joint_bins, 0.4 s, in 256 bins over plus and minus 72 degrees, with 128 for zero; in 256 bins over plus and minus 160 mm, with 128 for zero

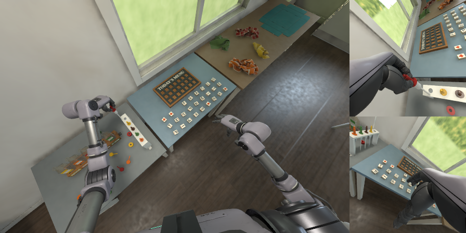R joints -27 42 131 36 -58 1, 351 -330 1092, 0 0 -100, 91 42 0, 96, tips 15 -12 123, 26 105 124, 5 106 125, -16 106 122, -40 102 103. L joints 26 13 88 29 -80 -26, 602 310 1120, 1 1 -100, -89 46 -1, 1, tips 15 -38 123, 21 -59 125, 5 -50 124, -12 -41 57, -27 -39 52. Torso joints 702. Base. Camera 215 -11 1789, 36 -7 -93, -20 -98 0

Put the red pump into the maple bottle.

128 128 128 128 128 128 255 128 128 128 128 128 128 128 128 128 128 128 128 128 128 128 111 148 151 120 130 176 0 128 128 128 128 128 128 128 128 128 128 127 127 128 128 127 128 128 128 128
